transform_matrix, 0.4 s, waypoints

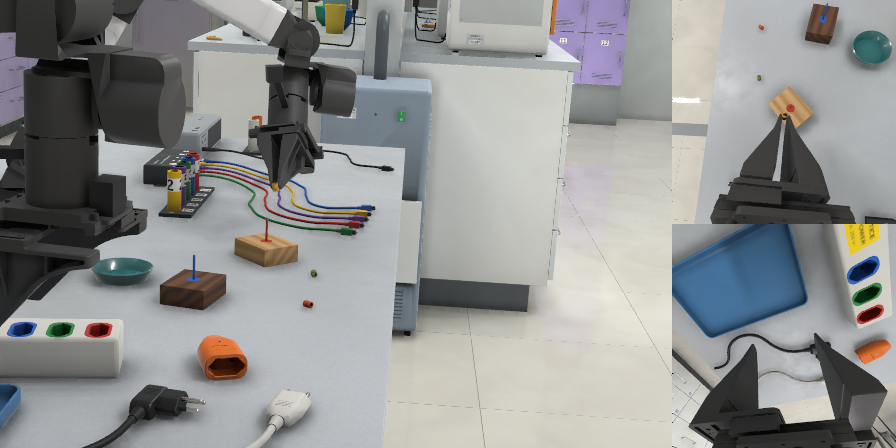R 398 -297 115, -1 1 -100, -6 100 1, 75. L 435 321 100, 18 -61 -77, -98 -6 -18, 7. Camera 863 -1088 417, -23 94 -25, 97 25 5
right matrix: -0.998 -0.060 -0.012 0.398 -0.060 0.998 0.006 -0.297 0.011 0.007 -1.000 0.115; gripper: 0.075
left matrix: -0.062 -0.982 0.181 0.435 -0.793 -0.061 -0.606 0.321 0.606 -0.181 -0.774 0.100; gripper: 0.007

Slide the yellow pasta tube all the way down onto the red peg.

left matrix: 0.161 -0.974 0.160 0.430 -0.661 -0.226 -0.715 0.340 0.733 0.009 -0.680 0.089; gripper: 0.003
